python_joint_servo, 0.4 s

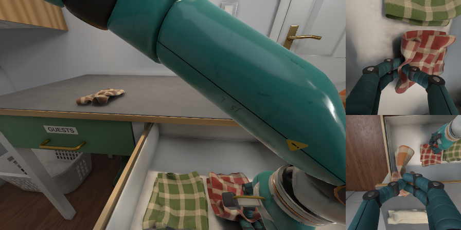R joints 110 99 -80 127 -76 83 143, 395 -310 313, 0 0 -100, 1 100 0, 0, tips 0 -3 141, 12 7 145, -12 7 144. L joints 107 1 -107 90 -117 68 123, 330 -139 30, 25 0 -97, 97 0 25, 0, tips 0 5 142, 12 -8 145, -12 -7 145. Torso joints 406. Base. Head 5 28. Camera 190 8 340, 88 8 -47, 9 -100 0
right.servo_j([1.925, 1.731, -1.401, 2.221, -1.332, 1.455, 2.495])
right.gripper.move(0.000)
right.move_thumb(0.000, -0.003, 0.141)
right.move_index(0.012, 0.007, 0.145)
right.move_middle(-0.012, 0.007, 0.144)
left.servo_j([1.867, 0.024, -1.864, 1.572, -2.038, 1.182, 2.149])
left.gripper.move(0.000)
left.move_thumb(0.000, 0.005, 0.142)
left.move_index(0.012, -0.008, 0.145)
left.move_middle(-0.012, -0.007, 0.145)
torso.move(0.406)
base.move(0.000, 0.000, 0.000)
head.move(0.087, 0.488)

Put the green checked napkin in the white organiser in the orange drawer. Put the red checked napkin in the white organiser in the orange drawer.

right.move_thumb(0.000, 0.012, 0.133)
right.move_index(0.012, -0.007, 0.137)
right.move_middle(-0.012, -0.007, 0.137)
left.servo_j([1.852, 0.027, -1.860, 1.558, -2.021, 1.166, 2.122])
left.move_thumb(0.000, -0.011, 0.133)
left.move_index(0.012, 0.008, 0.138)
left.move_middle(-0.012, 0.008, 0.138)
head.move(0.086, 0.488)
